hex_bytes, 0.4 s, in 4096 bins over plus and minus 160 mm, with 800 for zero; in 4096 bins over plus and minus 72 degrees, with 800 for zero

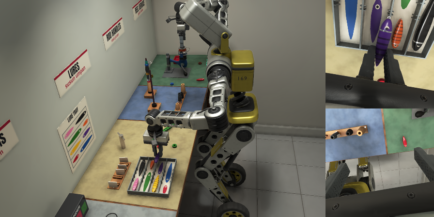R 57 704 1845, 0 100 0, 16 0 99, 110. L -115 972 1126, -1 100 0, -97 -1 26, 16. Base. Camera 1033, -5 54 84, 100 10 0

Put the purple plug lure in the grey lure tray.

8008008008008008000008C877089080F8057B6E97800800800
